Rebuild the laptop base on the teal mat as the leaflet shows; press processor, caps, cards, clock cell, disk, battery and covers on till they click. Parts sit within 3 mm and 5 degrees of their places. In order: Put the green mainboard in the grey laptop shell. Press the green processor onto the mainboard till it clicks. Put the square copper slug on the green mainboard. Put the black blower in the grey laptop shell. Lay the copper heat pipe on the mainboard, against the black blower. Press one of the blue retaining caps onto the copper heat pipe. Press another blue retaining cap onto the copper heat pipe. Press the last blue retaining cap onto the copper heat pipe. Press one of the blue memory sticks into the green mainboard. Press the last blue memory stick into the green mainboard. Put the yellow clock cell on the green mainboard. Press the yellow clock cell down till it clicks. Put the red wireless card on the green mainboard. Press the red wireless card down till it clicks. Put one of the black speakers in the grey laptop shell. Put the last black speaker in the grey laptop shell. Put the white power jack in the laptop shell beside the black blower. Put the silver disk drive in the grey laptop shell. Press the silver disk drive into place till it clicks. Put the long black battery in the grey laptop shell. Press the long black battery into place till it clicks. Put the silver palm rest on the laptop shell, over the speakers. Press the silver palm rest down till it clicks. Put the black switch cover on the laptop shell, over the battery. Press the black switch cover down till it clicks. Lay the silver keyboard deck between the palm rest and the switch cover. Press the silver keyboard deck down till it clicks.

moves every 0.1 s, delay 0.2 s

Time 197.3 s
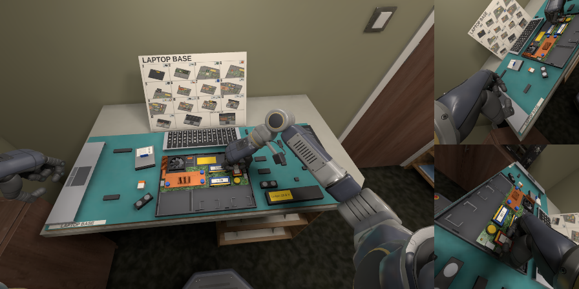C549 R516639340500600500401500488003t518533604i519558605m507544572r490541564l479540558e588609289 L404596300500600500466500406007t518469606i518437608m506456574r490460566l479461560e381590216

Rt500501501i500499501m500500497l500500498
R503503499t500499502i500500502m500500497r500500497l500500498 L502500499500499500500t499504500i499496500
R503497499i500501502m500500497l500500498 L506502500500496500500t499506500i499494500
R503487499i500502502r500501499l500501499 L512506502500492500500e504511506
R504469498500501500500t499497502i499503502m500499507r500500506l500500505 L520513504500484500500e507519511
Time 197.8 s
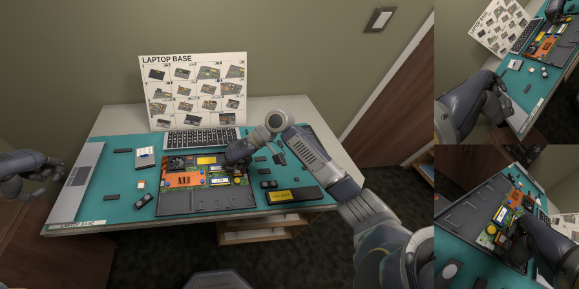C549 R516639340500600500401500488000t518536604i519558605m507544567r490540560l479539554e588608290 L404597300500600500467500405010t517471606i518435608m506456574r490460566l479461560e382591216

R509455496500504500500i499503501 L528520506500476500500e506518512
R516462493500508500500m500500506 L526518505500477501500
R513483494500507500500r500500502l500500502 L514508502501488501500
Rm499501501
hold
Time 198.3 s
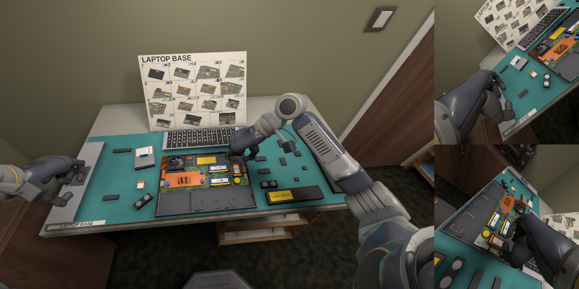C550 R520622338500600501400500496004t517533607i518561608m507543573r490540565l479539559e592604290 L415604303500600499499499400016t517475606i517431608m506456574r490460566l479461560e384597221

R500499499 L500500499500500500500
R510492495500506500500 L508506501500493500500
R524484490500513500500 L519514504500484500500
R539479485500520500500 L529520507500476500500
R550477482500526500500 L535524508500471500500
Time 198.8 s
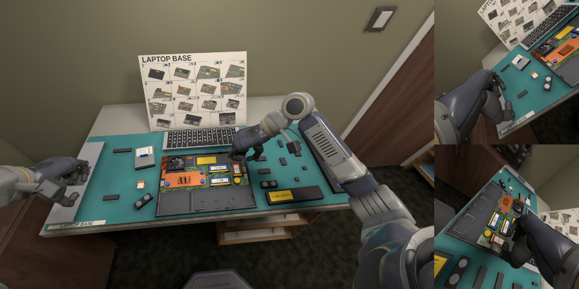C550 R524620337500600500400500503005t517532607i518561608m506544574r490540566l479539560e595605286 L417607304500600500508500400016t517475606i517431608m506456574r490460566l479461560e384599224

R555476480500529500500e521505459 L537525509500469500500e505506571
R556476479499530500500e519502459 L537526509500468500500e509497580
R555477478499530500500e517499461 L532530508501471500500e509486572
R555477479499530500500e522490459 L526535506501477500500e508478558
R552477479499528500500e520486462 L516531503501485500500e504478538
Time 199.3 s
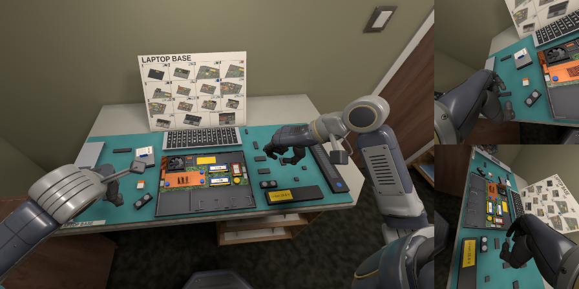C550 R551608327500600501414499552005t517532607i518562608m506544574r490540566l479539560e605607265 L436621309500600499558499419016t517475606i517431608m506456574r490460566l479461560e386598259

R548478480500526499500e513489468 L506522501e499483518
R537484485500520499500 L500512499e497490504
R523489490499513500500 L499504499e498496500
R512494495499506500500 Le500499500
hold
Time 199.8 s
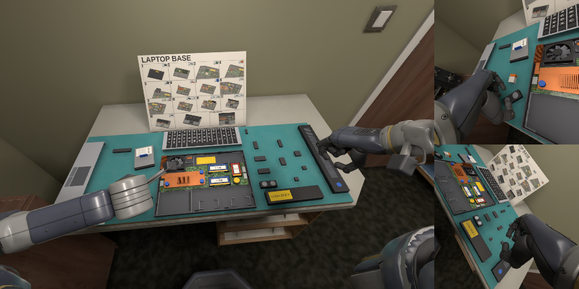C549 R575597318500600501447499585005t517532607i518562608m506544574r490540566l479539560e611603249 L441633310500600500572500431016t517475606i517431608m506456574r490460566l479461560e386591270

hold
hold
hold
hold
L499500499
R498500499
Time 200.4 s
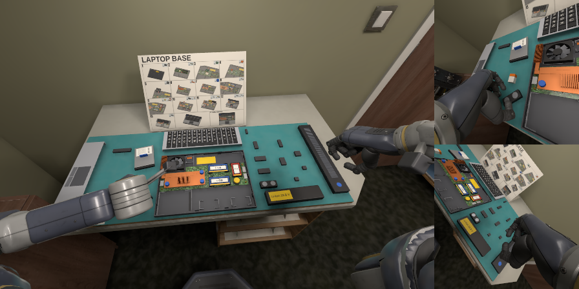C550 R577596317500600500449500586005t517532607i518562608m506544574r490540566l479539560e611602249 L441633310500600500572500430016t517475606i517431608m506456574r490460566l479461560e386591270

hold
hold
hold
L500503498
L500506498
L500509499
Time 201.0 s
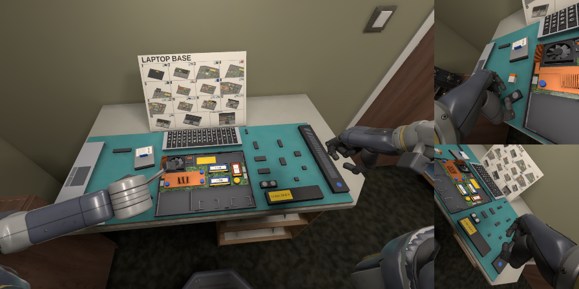C550 R577596317500600500449500586005t517532607i518562608m506544574r490540566l479539560e611602249 L441633310500600500572500430016t517475606i517431608m506456574r490460566l479461560e386591269

L500511499
L500509499
L500506499
hold
hold
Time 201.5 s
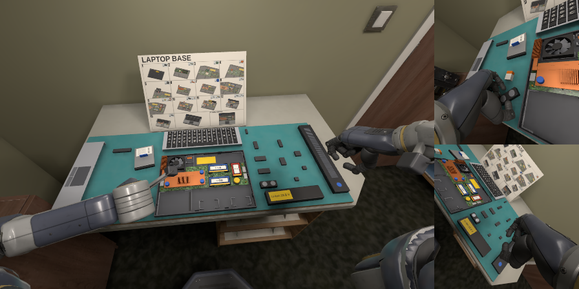C550 R577596317500600500449500586005t517532607i518562608m506544574r490540566l479539560e611602249 L441638310500600500572500430016t517475606i517431608m506456574r490460566l479461560e386592268

hold
Lt501492500i501505500
Lt501490500
Li501505500
Lt501500500i500505500
Lt500504499i500503498l500500499
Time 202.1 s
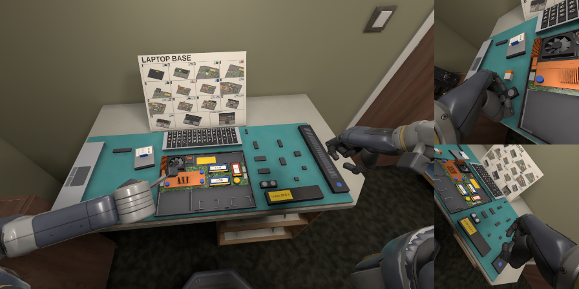C550 R577596317500600500449500586005t517532607i518562608m506544574r490540566l479539560e611602249 L441638310500600500572500430007t518468607i518435608m506456574r490460566l479461560e386593268

Lt500501498i501505497m500500498r500499498l500499498
Lt500496497i501506496m500500497r500500497l501500497
Lm500500497l501499497
Lt500493497i501508497m500500497r500500497
Lm500500497r500500497l501500497
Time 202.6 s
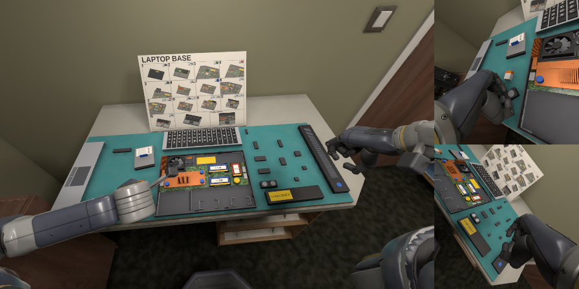C550 R577596317500600500449500586005t517532607i518562608m506544574r490540566l479539560e611602249 L441638310500600500572500430008t518470606i518437607m506456572r490460563l479461557e386592268

Lm500500497l500500498
Lm500500497r500500497l500500498
Lm500500497l500500498
L499497499
L499491499m500500497r500499498l500499498
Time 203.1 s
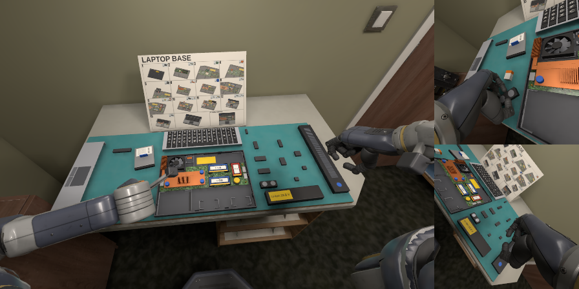C550 R577596317500600500449500586005t517532607i518562608m506544574r490540566l479539560e611602249 L441638310500600500572500430008t518470606i518437608m507456567r490460559l479460554e386592268

L503482499500501500500e501488513
L508472499500503500500e502475524
R500499499500501500500 L522473498500509500500m500499498r499499499l500499499e509464537
R500500499 L543483497500517500500e523458552
L556493497500522500500e538455558
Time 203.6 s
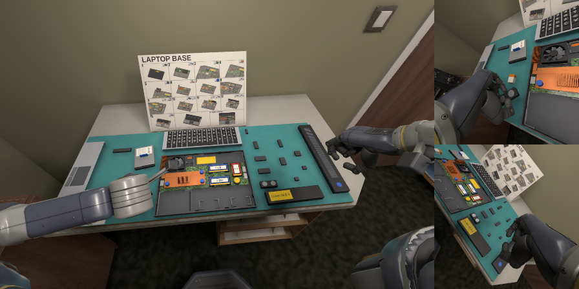C550 R577596317500600500450500586005t517532607i518562608m506544574r490540566l479539560e612602249 L446628310500600500567500426008t518470607i518437608m507456564r490459557l478459552e388583278

L560498496499523500500r500499499e548455554
L561500496499524500500e551472542
L560500496500524500500e548489531
L554501496500522499500e540498521
L545504497500519499500e533503513
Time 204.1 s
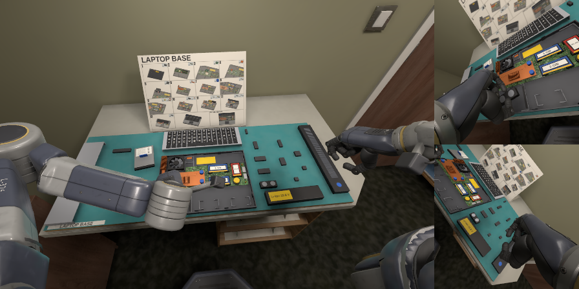C550 R577597317500600500450500586005t517532607i518562608m506544574r490540566l479539560e611603249 L478627308499600500530500405009t518470607i518437608m507455563r490458556l478459551e412566304

L531508498500513499500e522506507
L515511499500506499500e510505503
L504510499500502499500
hold
hold
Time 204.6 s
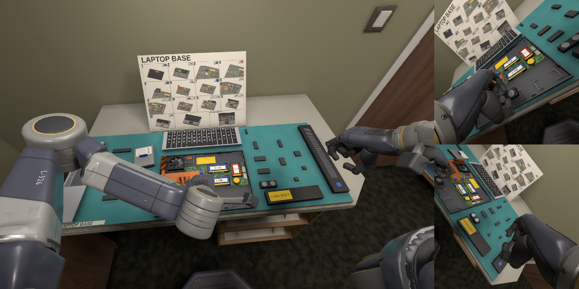C550 R577597317500600500450500586005t517532607i518562608m506544574r490540566l479539560e611603249 L493631308500600500510500400009t518470607i518437608m507455563r490458556l478459551e423567308

hold
hold
L499502499
R499499499 L499505500499501499500
L499508501497501498500
L499510500496501498500
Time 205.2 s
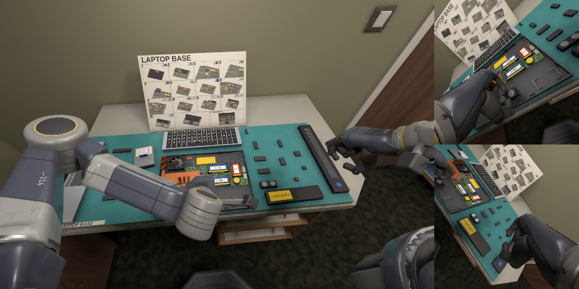C550 R577597317500600500450500586005t517532607i518562608m506544574r490540566l479539560e611603249 L492632308500600499509499400009t518470607i518437608m507455563r490458556l478459551e422568308

L499510500497501499500
L499509500
L499507499
L499504499
hold
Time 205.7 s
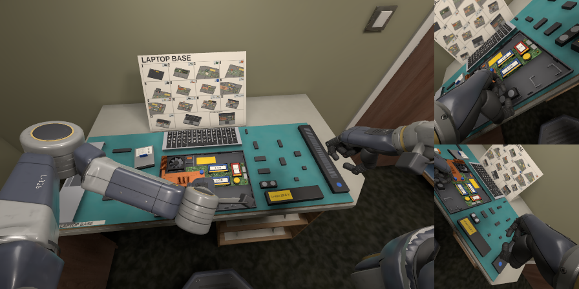C550 R577597317500600500450500586005t517532607i518562608m506544574r490540566l479539560e611603249 L493637308502600495508495400009t518470607i518437608m507455563r490458556l478459551e420571306

hold
L499500499499500500500t500495497i501506497
Lt500498499i500502499
Lt500501500i500499500
L500499499t500503500i500498500
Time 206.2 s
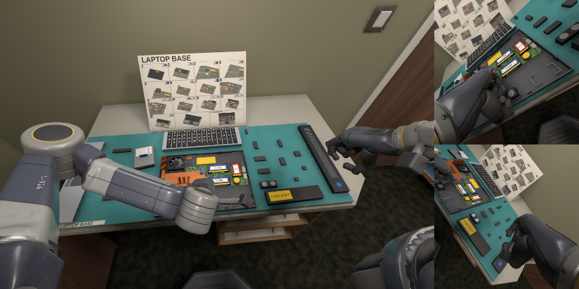C550 R577597317500600500450500586005t517532607i518562608m506544574r490540566l479539560e611603249 L492638308502600494508494401009t518470607i518437608m507455563r490458556l478459551e420571306

L499495499i500497500
L499491499501500500500i500497500m500501503r500501502l500501501
L499484498503500500500m500501506r500501504l501503503e503490502
L500478498504500501500l501502505e506486504
L500479498504500502500t499500500m500500506r500501506
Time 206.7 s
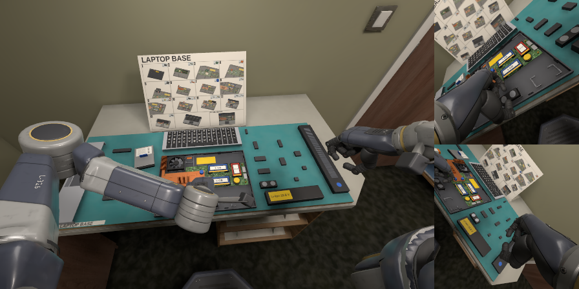C550 R577597317500600500450500586005t517532607i518562608m506544574r490540566l479539560e611603249 L492634308502600496508496400013t518473607i518434608m507456566r490459558l478460552e420569307

L500485498503500501500m500500506l500500502
L500492499r500501505l500500502
Lr500500502
Lr500500502l500500502
hold
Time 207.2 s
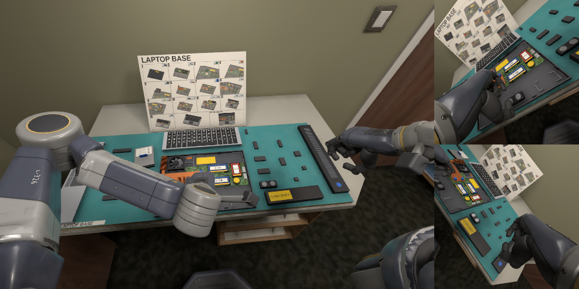C550 R577597317500600500450500586005t517532607i518562608m506544574r490540566l479539560e611603249 L493627308500600500508500400013t517473607i518434608m507456574r490460565l478461557e422566308

Rt501500499 Ll501500502
Rt512506502i499506504m500499504r500500502
Rt534521499i497531511m499509530r499500517l500499506
Rt545538489i504565501m498551551r496527548l497507529
Rt536551475i508571486m498596533r493578546l487542544
Rt510553467i510549479m500596501r493598517l478576524
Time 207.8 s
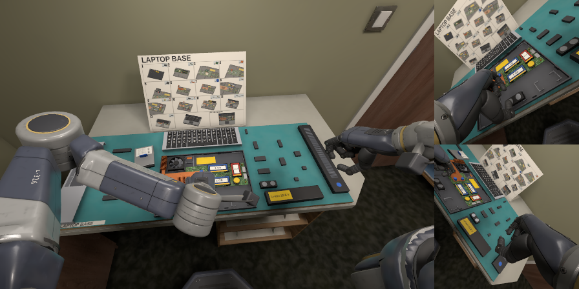C550 R577597317500600500450500587008t549549608i516593619m505552606r489541587l480539569e611603249 L493627308500600500508500400013t517473607i518434608m507456574r490460566l479461559e422566308

Rt493538473i507520485r496576488l483571500
Rt494517484i503504496l493536490
Rt494503500i502496504m499500500r500510492l500511493
Rt495492511i502488511m500451520r501479513l501494504
Rt488485518i502476519m500403499r505423512l508460511
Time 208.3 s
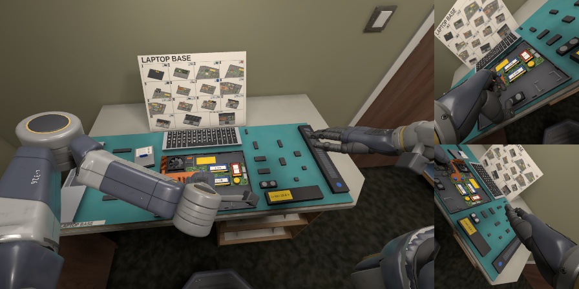C550 R577597317500600500450500586027t561602573i526641600m504647608r483640602l458614594e611603249 L493627308500600500508500400013t517473607i518434608m507456574r490460566l479461559e422566308

Rt479480517i502479515m501403459r507398475l517426490
Rt479484510i501480512m502441442r506425441l517433460
Rt484492503i500489505l516465452
Rt493496501
Rt498497501m500500493l499501492
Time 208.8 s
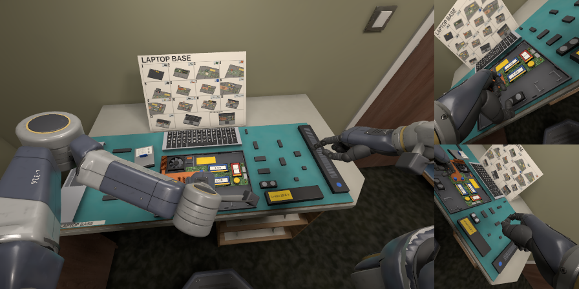C550 R577597317500600500450500587000t535581593i529612621m505540572r490537565l478537565e611603249 L493627308500600500508500400013t517473607i518434608m507456574r490460566l479461559e422566308

R499500499m500501495r500500498l500500498 L498498499
R496505499501499500500m500501496l500501498 L497492499
R492512498502498501500 L493486498500501501500
R485525496503497502500 L478481497500503501500e473483491
R479536495505497503500 L461479495500505500500
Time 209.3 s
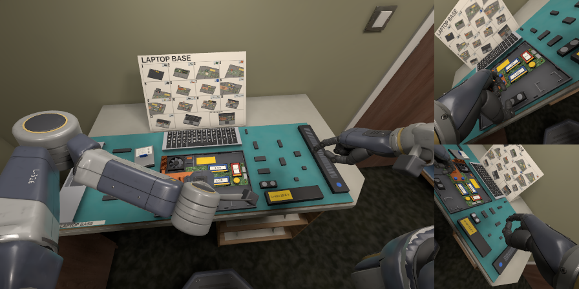C550 R576599317499600501449499586000t533578594i529610621m505540564r490537559l478538555e609606247 L491624308500600500507500400013t517473607i518434608m507456574r490460566l479461559e420564307

R475542495506496503500 L449481494500507499500
R475543495505496503500e441540476 L445483494500508499500e426478444
R481539496504497502500e439533483 L449485494500507500500e436470434
R491534498503498501500e430530499 L455487495500506500500e447474428
R496530499e425524512 L457487496500505500500e456482419
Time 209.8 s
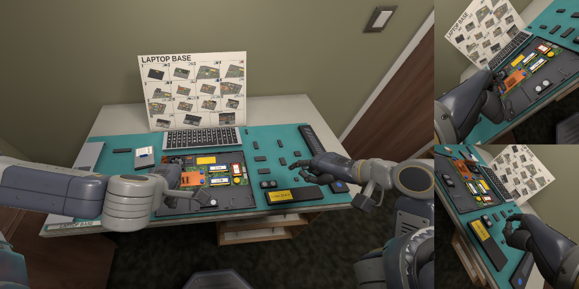C550 R565621315493599510444488582000t533578594i529610621m505540564r490537559l478538555e581627237 L467614306500600500495500400013t517473607i518434608m507456574r490460566l479461559e388551284

R497523499e442513512 L455486496500506500500e465486407
R498516499e464505508 L452486495500506500500e478488399
R500509498e481502504 L449485494500507500500
Re494501501 L446484494500507500500
R501500499 L444483494500507500500e515505418
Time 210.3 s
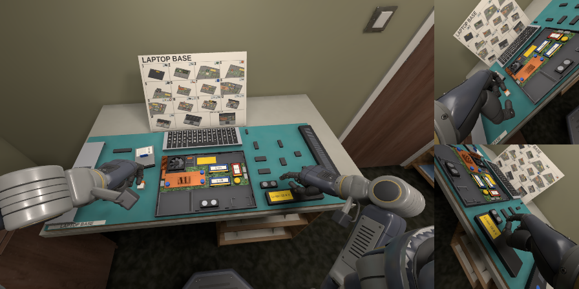C550 R563633315493599511443487581000t533578594i529610621m505540564r490537559l478538555e554634241 L442607304500600500483500401013t517473607i518434608m507456574r490460566l479461559e373543233

R501500500 L443483495500508500500
L449485496500508501500e508543462
L460488496500506501500e502562485
L467491496499505500500e501558499
L473492496499505500500e501540504
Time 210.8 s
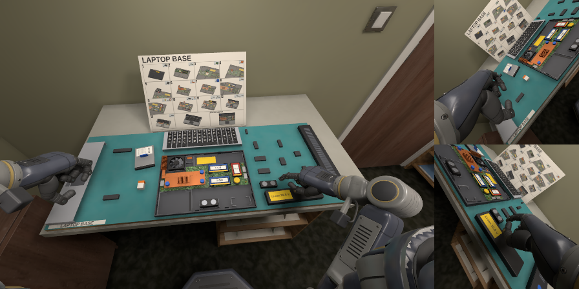C549 R563633316493599510443488581000t533578594i529610621m505540564r490537559l478538555e554634242 L413599302500600501471501404013t517473607i518434608m507456574r490460566l479461559e378559205

Re500501500 L479494497499504501500e501526506
L488496497e500516506
L496498498
hold
hold
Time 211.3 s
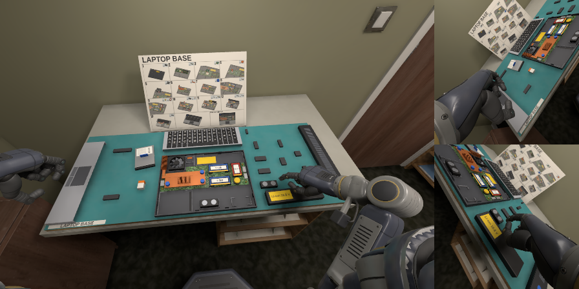C549 R563633316493599510443488581000t533578594i529610621m505540564r490537559l478538555e554634242 L403596300500600500467500406013t517473607i518434608m507456574r490460566l479461559e379573206

hold
hold
hold
R502500499 L502499500
hold
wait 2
